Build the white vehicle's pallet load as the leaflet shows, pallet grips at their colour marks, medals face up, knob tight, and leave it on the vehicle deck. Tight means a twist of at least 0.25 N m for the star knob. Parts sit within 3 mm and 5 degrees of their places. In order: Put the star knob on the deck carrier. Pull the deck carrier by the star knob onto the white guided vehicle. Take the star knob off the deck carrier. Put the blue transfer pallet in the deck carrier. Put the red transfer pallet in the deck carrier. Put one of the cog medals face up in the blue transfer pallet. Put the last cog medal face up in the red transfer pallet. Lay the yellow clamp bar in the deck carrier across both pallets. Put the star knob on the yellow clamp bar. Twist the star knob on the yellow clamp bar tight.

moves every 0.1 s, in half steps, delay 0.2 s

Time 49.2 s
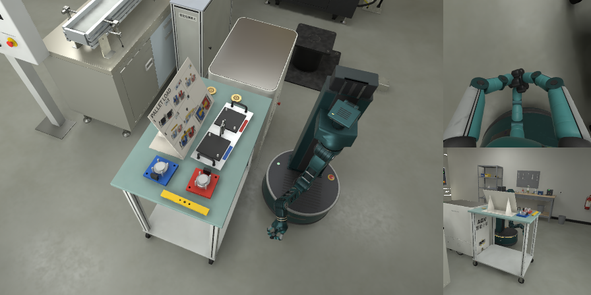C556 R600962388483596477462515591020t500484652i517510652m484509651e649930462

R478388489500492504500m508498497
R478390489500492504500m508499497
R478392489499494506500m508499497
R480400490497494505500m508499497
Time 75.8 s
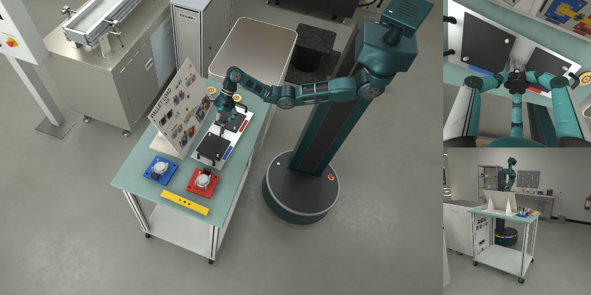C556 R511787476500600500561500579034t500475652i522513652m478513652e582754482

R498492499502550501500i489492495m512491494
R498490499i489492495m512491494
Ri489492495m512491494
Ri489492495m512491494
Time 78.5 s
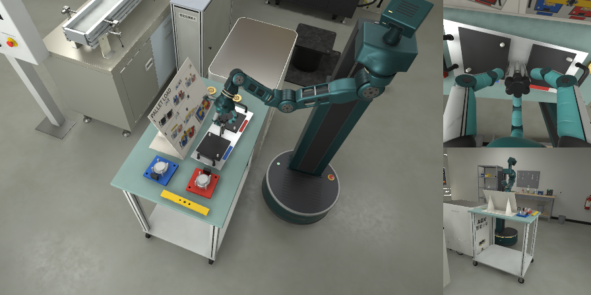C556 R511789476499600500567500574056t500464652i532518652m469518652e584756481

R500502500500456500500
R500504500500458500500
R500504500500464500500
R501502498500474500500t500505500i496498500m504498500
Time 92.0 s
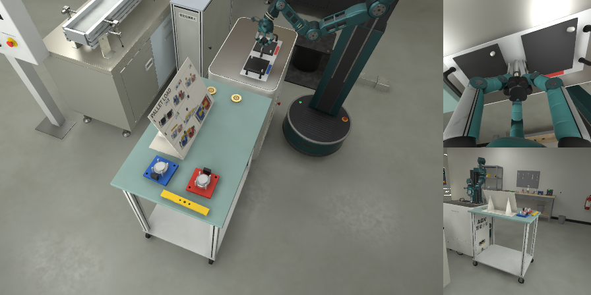C556 R573790629506600500592495540016t500484650i514508650m486508650e642766628

R505486499500416500500
R504486500500414500500
R504486500500414500500
R504498500500420500500t500516492i481489489m519489488
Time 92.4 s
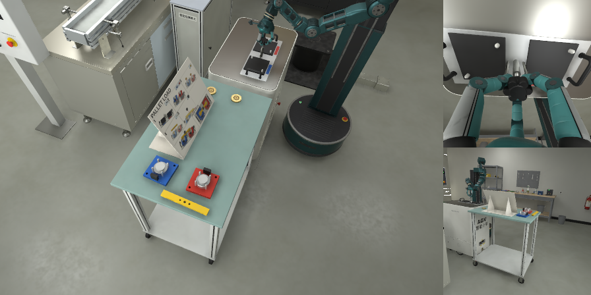C556 R573790629505600503566494575016t500484650i514508650m486508650e640763631

R504498500497448501500t500506498i493496497m507496497
R504498500t500499500i501500500m500500501
Rt500499500m499500500
R504500500501500498500t500499499i501501499m499501499
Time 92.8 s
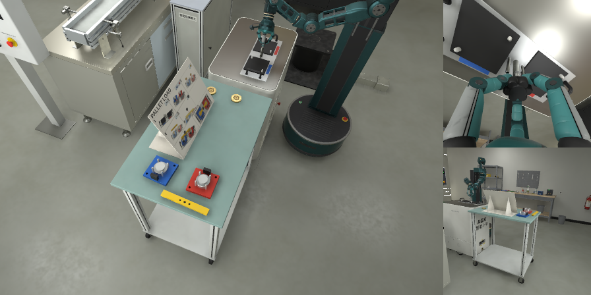C556 R573789629502600504526495596018t500483651i515508651m485508651e636756632

Rt500498499i501501499m498501499
Rt500494500i505503500m494503500
Rt500486501i513507501m487508501
Rt500479501i520512501m483510501
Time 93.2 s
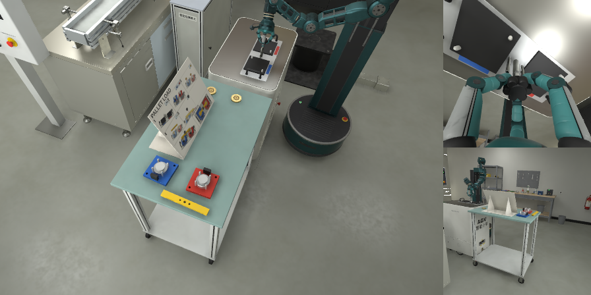C556 R573789629503600504526495597023t500480651i517510650m483510651e636756633

Rt500485501i515509502m487508501
Rt500493501i508504501
hold
R500498500
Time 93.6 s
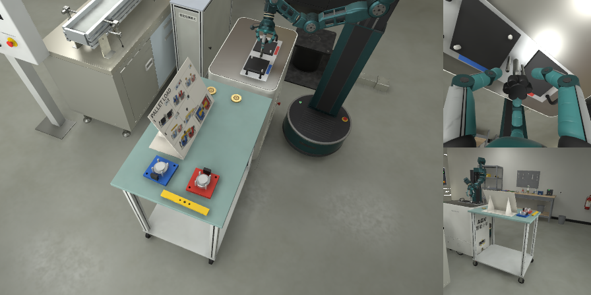C556 R574789629503600504526495596061t500460652i534520652m468519652e636756633

R500490500
R500482500
R500478500
R500480500
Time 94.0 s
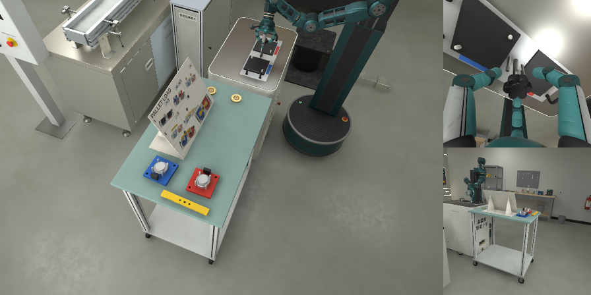C556 R573788629503600504526495596062t500460653i535520652m466519652e636756633

hold
hold
hold
hold
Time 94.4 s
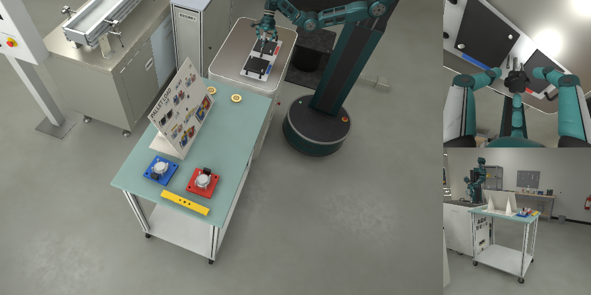C556 R573785629503600504526495596062t500460653i535520652m466519652e635754633

hold
hold
hold
R498502499
R496504500
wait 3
R500498500500514500500t500504499i497498500m503498500
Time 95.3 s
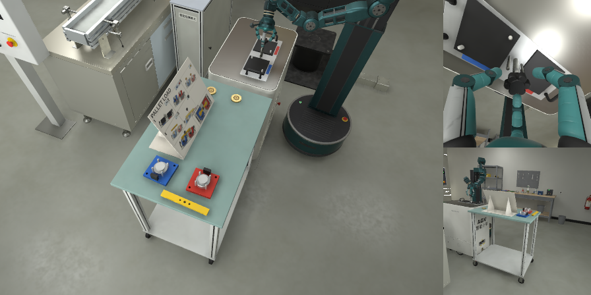C556 R573786629503600504526495596062t500460653i535520652m466519652e635754633

R500498500499530502500t500503499
R500500500499540502500t500507498i493496498m507496498
R500500500499544502500t500502500i498499500m501499500
R500500500501546503500t500503500i496498499m504498499
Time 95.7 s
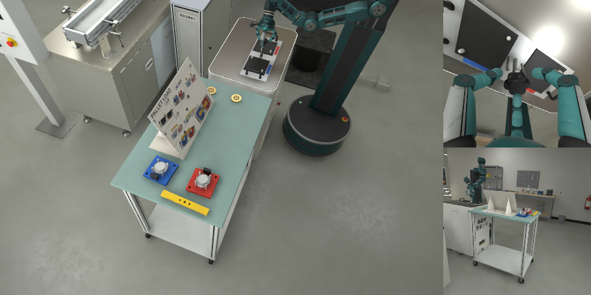C556 R573786629503600504535495594058t500463652i533519652m468518652e636755633

R501498498500546504500t500499501i501501501m498501501
R501498498498546503500t500499501
R500498500499546502500m498501501
R499500502499546502500
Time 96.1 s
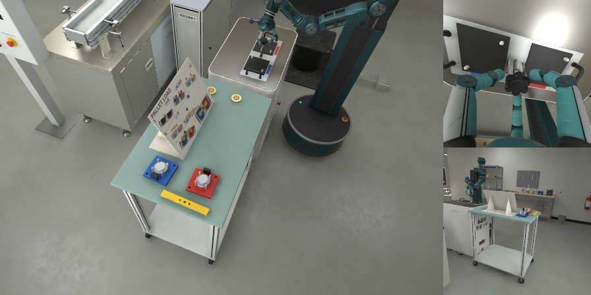C556 R573786629503600503563496578050t500466652i529517651m471517651e639760632

R500500500501544503500
R500500500501544503500
R500498500501544503500
R500498500499540502500
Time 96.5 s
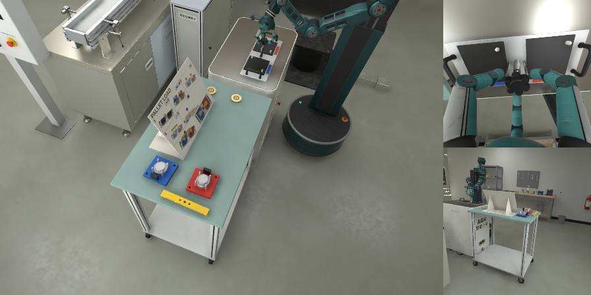C556 R573786629502600501584498554054t500465653i530518652m469518652e641764630

R500500500499532502500t500503500i498499500m502499500
R500500500499518502500t500509500i493496500m507496500
Rt500512500i490494500m510494500
Rt500506500i491495500m509495500
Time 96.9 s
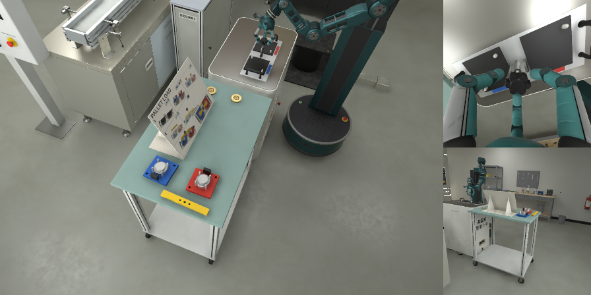C556 R572785629500600500596500528053t500465653i530517652m470518652e642766628

Rt500505500i499500500m500500499
Rt500503498i496498498m504498498
Rt500507497i491495496m509495496
Rt500510495i486492494m515491494
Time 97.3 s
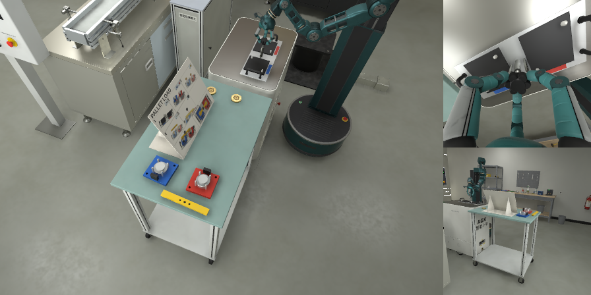C556 R573785629500600500597500525038t500474653i524514653m476514653e642767627

R500498500502494501500m514492494
R500498500502462501500
R498498499500428500500
R500498500498408499500
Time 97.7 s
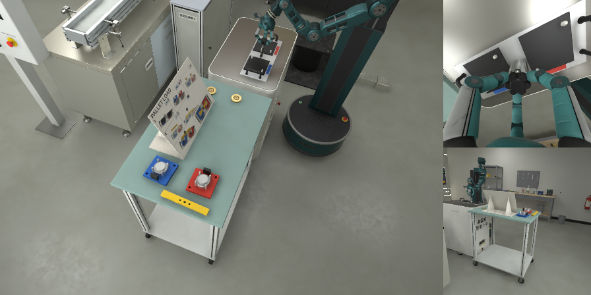C556 R573785629500600500596500527035t500476652i523513652m477513652e642767627

R499498502500404500500
R499498502500402500500
R499498502500410500500
R497498501498440499500
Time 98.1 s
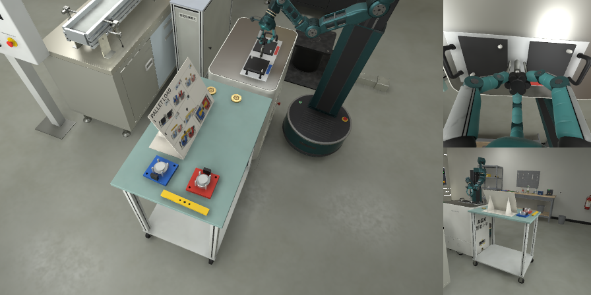C556 R573785629500600501566500575035t500476652i523513652m477513652e640762632

hold
hold
hold
R499498502
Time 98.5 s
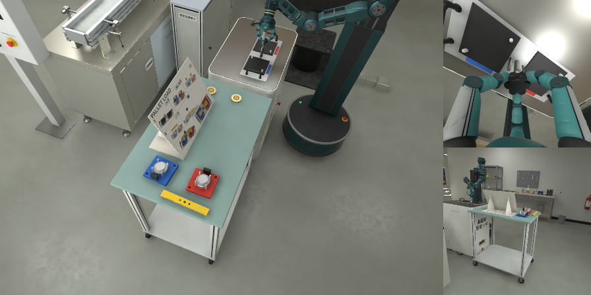C556 R573785629500600500529500596035t500476652i522513652m477513652e636755634

R499494502
R499490502
R499490502
R500490500
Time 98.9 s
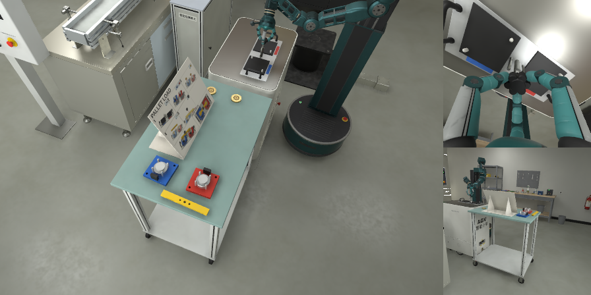C556 R573785629500600500529500596035t500476652i522513652m477513652e636755634

R500490500i489493494m511492495
R500492500
hold
hold
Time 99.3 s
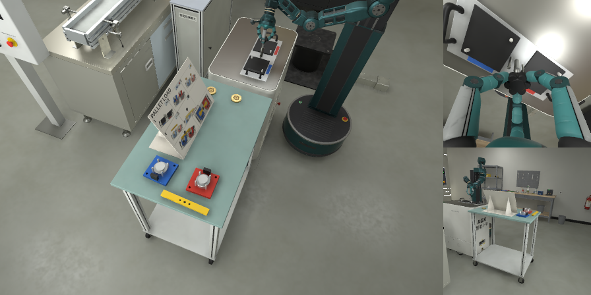C556 R572783629500600500529500596034t500476652i522513652m477513652e636754634

hold
R502486497500502504500i490493495m511492495
R502472489500504512500i490493495m511492495
R503466479499508521500i490493495m511492495
R503470467499510525500i490493495m511492495
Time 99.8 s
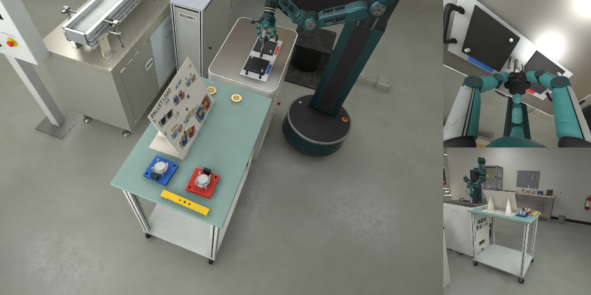C556 R572782629499600500530500596034t500476652i522513651m477513652e636754634

R503484448495514527500i490493495m511492495
R500500433493518528500i490493495m511492495
R500524426490520524500i490493496m511492495
R500536426490518520500i490493496m511492495
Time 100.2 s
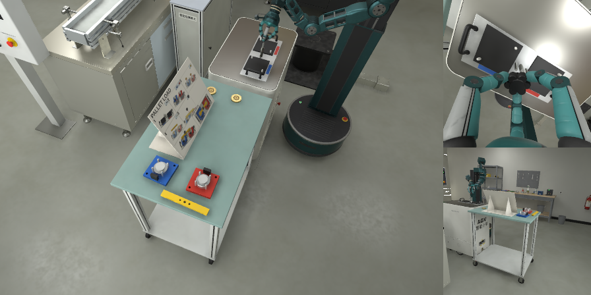C556 R572776623483598500536507593035t500476652i522513651m477513652e639761631

R501534440491514515500i490493496m511491495
R501524459494510510500i490492495m511491495
R500514481497506505500i490492495m511491495
Ri490492495m511491495
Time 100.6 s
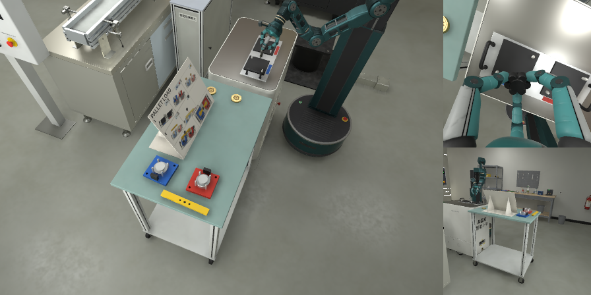C556 R572781609469595497544517588035t500476652i522513651m477513652e648773623

R500500500i490492495m511491495
Ri490492496m511491495
Ri490492496m510491495 B500500501
Ri490492496m510491495 B500500511
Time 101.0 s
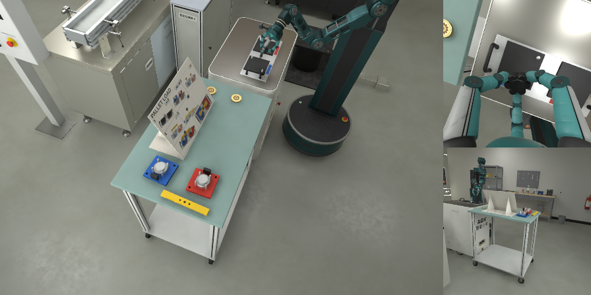C556 R571783606466594497547520586035t500476652i522513651m477513652e649776621

Ri490492495m510491495 B500500528
R501500498i490492495m510491495 B500500547
R500500496i490492495m510491495 B500500557
Ri490492495m510491495 B500500557
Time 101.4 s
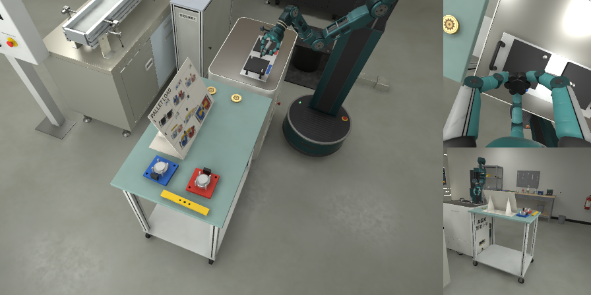C556 R572783601466594495544520587035t500476652i522513652m477513652e650776619

Ri490492495m510491495 B500500546
Ri490492495m510491495 B500500527
Ri490492495m510490495 B502500506
R500500504i490492495m510490495 B508500487
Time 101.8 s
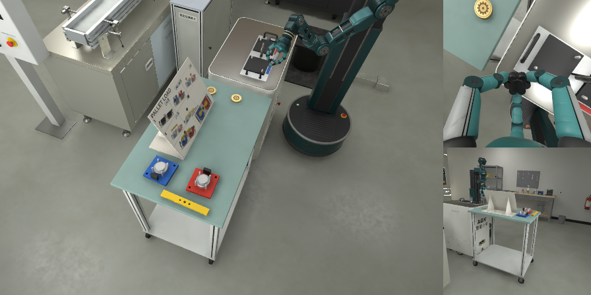C556 R580783578467594491531520593034t500476652i522513651m477513652e654776608

Ri491492495m510490495 B516500472
R498502499t500510496i491492495m510490495 B526499459
R498502496i491492495m510490495 B534498447
Ri491492496m510490495 B540498437
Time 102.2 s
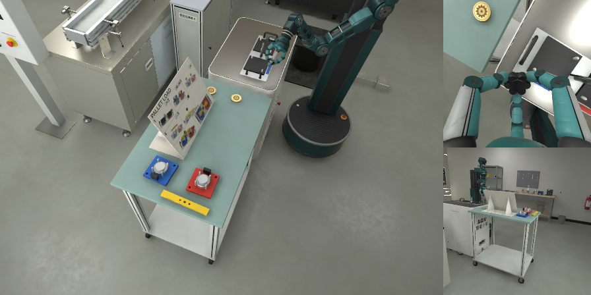C556 R577783580466594491533521592034t500476652i522513651m477513652e652776607

R497500501500502500500i491492496m510490495 B545497430
Ri491492496m510490495 B549497424
Ri491492496m510490495 B551496419
Ri491491496m510490495 B551496420
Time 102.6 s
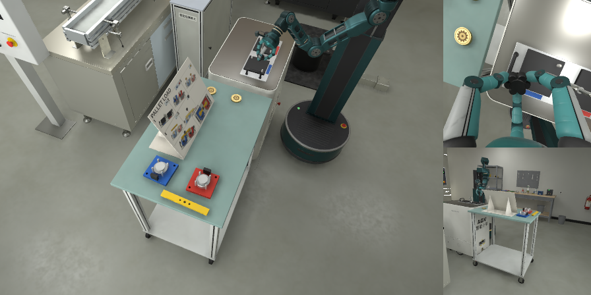C556 R563783591465594498550520584035t500476652i522513651m477513652e643776604

Ri491491496m510490495 B550496422
Ri491491496m510490495 B546497429
Ri491491496m510490495 B541497436
Ri491491496m510490495 B535498445
